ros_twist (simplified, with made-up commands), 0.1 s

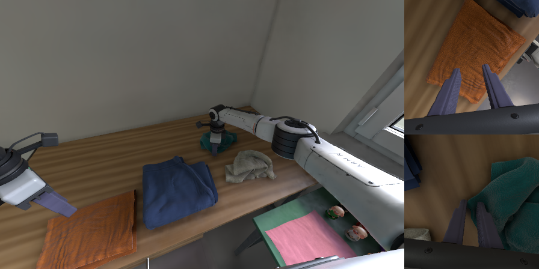R 617 -187 797, 1 -1 -100, 93 -36 1, 18. L 371 326 972, 0 0 -100, -65 -76 0, 40. Base. Head -12 42. Camera 151 -17 1369, 73 -15 -67, -21 -98 0

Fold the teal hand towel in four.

right_twist: {linear: {x: 0.023, y: -0.009, z: 0.000}, angular: {x: 0.00, y: 0.00, z: 0.00}}
right_gripper: {position: 0.011}
left_twist: {linear: {x: 0.000, y: 0.000, z: 0.000}, angular: {x: 0.00, y: 0.00, z: 0.00}}
left_gripper: {position: 0.040}
cmd_vel: {linear: {x: 0.000, y: 0.000}, angular: {z: 0.00}}
head: {pan: 0.00, tilt: 0.00}
